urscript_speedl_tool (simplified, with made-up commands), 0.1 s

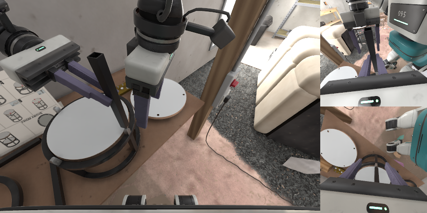R -27 240 200, -14 99 5, -30 1 -95, 90. L -120 204 203, 83 50 -26, -30 0 -95, 19. Base. Head 0 50. Camera 1161, 0 77 64, 100 0 0

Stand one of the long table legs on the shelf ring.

right: speedl(in_tool([0.000, 0.000, 0.000, 0.00, 0.00, 0.00]), a=5)
right: rq_move(76)
left: speedl(in_tool([-0.059, 0.000, 0.028, 0.00, 0.00, 0.00]), a=5)
left: rq_move(255)
set_base([0.000, 0.000, 0.00])
set_head([0.00, 0.00])
